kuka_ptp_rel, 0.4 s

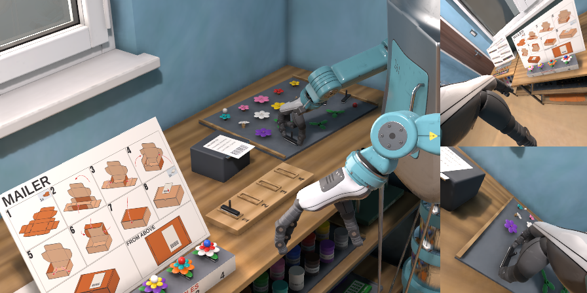R joints -30 37 0 119 -8 -73 86, 268 -440 26, 0 0 -100, 51 -86 0, 31, tips 15 14 124, 15 77 125, 6 44 71. L joints 39 98 -42 129 68 -47 37, 408 387 293, 0 1 -100, -99 12 0, 96, tips 15 12 123, 21 -106 124, 4 -106 125. Torso joints 332. Base. Camera 654 1257 971, -9 -87 -49, -99 13 -4

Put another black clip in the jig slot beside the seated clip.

R: PTP_REL {A1 -0.37, A2 0.47, A3 0.80, A4 1.77, A5 0.82, A6 -1.44, A7 -0.47}
R: GRIP(16.8)
R: SET_middle({middle_x 0.0, middle_y 0.1, middle_z -3.8})
